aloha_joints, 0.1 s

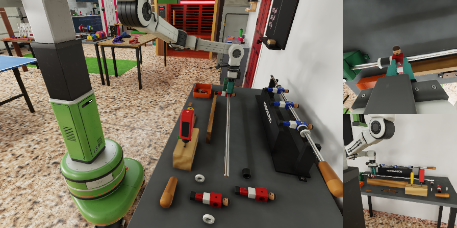R joints -79 67 90 73 -68 -84 5, 756 326 922, 0 0 -100, 0 -100 0, 19. Torso joints 544. Base. Camera 693 -782 1366, -23 83 -50, 96 26 0
[-1.383, 1.162, 1.566, 1.272, -1.180, -1.462, 0.094, 0.20, 0.544, 0.000, 0.000, 0.000]

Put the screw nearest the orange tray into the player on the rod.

[-1.385, 1.187, 1.577, 1.287, -1.205, -1.465, 0.080, 0.53, 0.544, 0.000, 0.000, 0.000]
